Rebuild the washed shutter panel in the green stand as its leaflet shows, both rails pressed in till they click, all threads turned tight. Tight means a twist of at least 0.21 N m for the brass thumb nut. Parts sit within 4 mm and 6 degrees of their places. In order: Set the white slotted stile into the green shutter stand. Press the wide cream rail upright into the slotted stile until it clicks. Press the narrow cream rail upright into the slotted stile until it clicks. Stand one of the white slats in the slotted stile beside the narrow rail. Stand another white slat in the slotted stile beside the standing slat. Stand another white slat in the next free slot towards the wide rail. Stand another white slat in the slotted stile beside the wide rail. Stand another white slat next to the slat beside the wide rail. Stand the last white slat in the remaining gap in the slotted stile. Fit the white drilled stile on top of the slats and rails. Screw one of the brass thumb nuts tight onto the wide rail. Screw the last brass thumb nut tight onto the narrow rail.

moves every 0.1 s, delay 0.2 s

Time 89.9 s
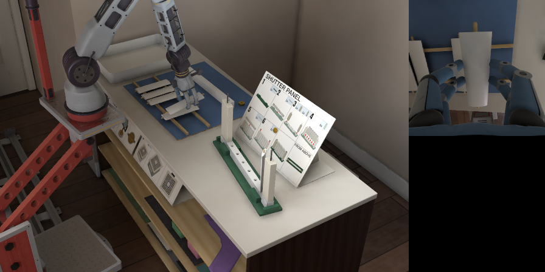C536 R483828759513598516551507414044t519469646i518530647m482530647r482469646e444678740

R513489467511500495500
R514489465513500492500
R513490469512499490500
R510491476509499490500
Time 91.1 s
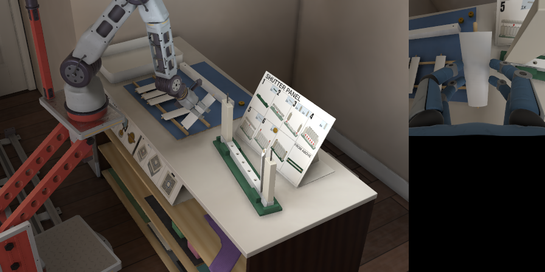C536 R496817725549573547555516418044t519469646i518530647m482530647r482469646e446677703

R513496458502509481500
R519497457502509482500
R525499455502508482500
R529500452502508482500
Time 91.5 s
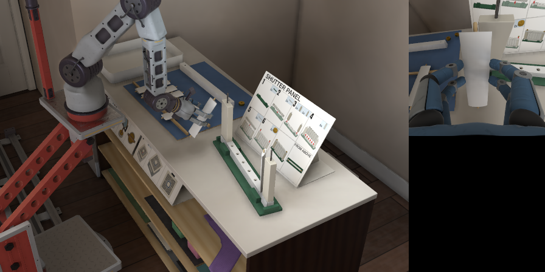C536 R500814709571555544549506413044t519469646i518530647m482530647r482469646e448684687

R530501450503507483500
R529501449504506484500
R527500447505505485500
R525500447505504487500
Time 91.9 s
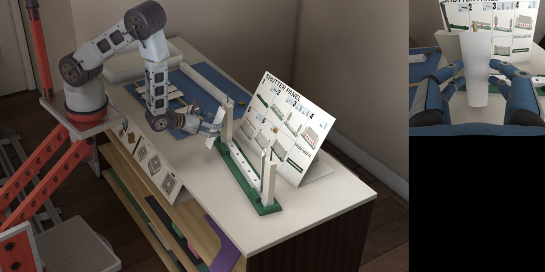C536 R512813689586535538541499409044t519469646i518530647m482530647r482469646e452695672

R523500446505503488500
R522500445505502489500
R521500446505502490500
R521499448504502491500
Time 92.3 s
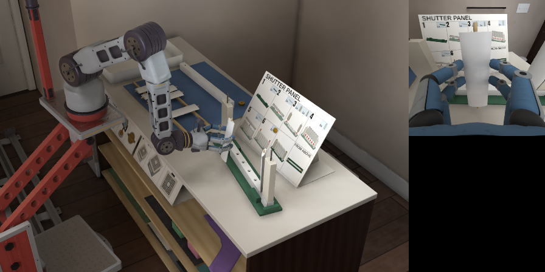C536 R522813668592517535536498407044t519469646i518530647m482530647r482469646e453707658

R521500454504502493500
R522500461503501494500
R523501475502501496500
R525501489501501497500
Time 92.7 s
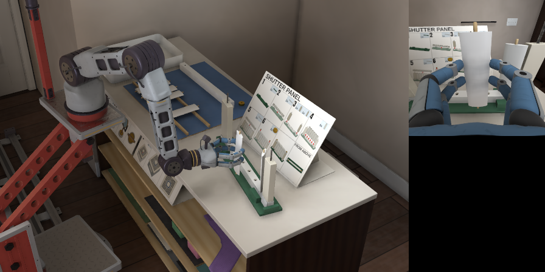C536 R531812648594504534534500406044t519469646i518530647m482530647r482470646e451718648

R523502501
R520502505
R513501504
R507501503
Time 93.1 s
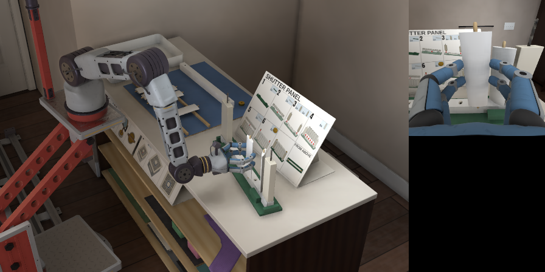C536 R540812644594500534534500406044t519469646i518530647m482530647r482470646e455725647

R502500501
hold
hold
hold
